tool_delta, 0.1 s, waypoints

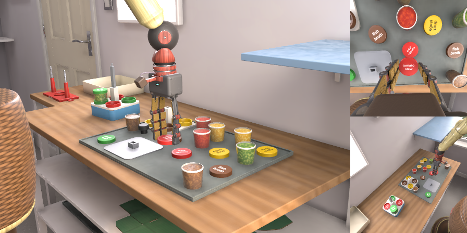R -36 378 1075, 0 100 0, 65 0 -76, 58. Base. Camera 1259, -1 29 96, 100 4 0

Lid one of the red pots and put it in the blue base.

R550494479500501499491 B501500500
